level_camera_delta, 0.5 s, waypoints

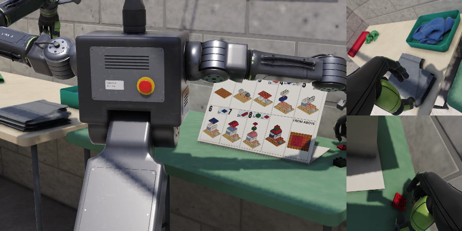R 587 549 1696, 0 100 1, -27 -1 96, 32, tips 15 15 108, 16 79 108, 6 44 74, -10 41 66, -22 39 59. L -437 232 1919, 1 100 0, 22 0 -98, 41, tips 15 -19 124, 24 -75 125, 7 -75 125, -10 -40 66, -21 -39 60. Base. Camera 564, 0 25 97, 100 1 0

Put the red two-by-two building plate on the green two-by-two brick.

R501499502500500500500t500500500i500500500m500500500r500500500l501500500 L500500501500500500499t500500500i500500500m500500500r500500499l501500500 B500500500
